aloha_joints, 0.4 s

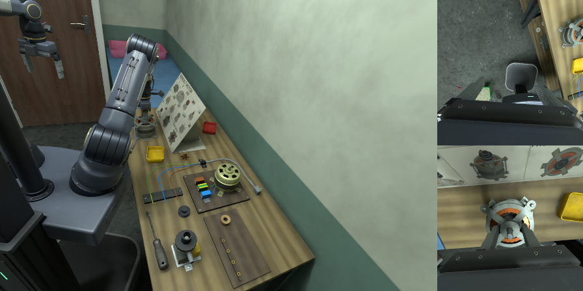R joints -13 54 -7 81 -19 51 81, 551 -130 97, 0 -1 -100, -87 -49 1, 50. L joints -23 6 -8 103 -19 77 20, 381 203 340, 0 0 -100, 0 -100 0, 110. Torso joints 561. Base. Camera -442 -504 780, 79 -4 -61, 9 -98 18
[-0.397, 0.102, -0.146, 1.793, -0.333, 1.350, 0.341, 1.00, -0.224, 0.935, -0.129, 1.411, -0.324, 0.882, 1.416, 0.45, 0.561, 0.000, 0.000, 0.000]

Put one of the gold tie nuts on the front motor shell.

[-0.397, 0.102, -0.146, 1.793, -0.333, 1.351, 0.341, 1.00, -0.244, 0.800, -0.132, 1.470, -0.316, 0.955, 1.398, 0.45, 0.561, 0.000, 0.000, 0.000]
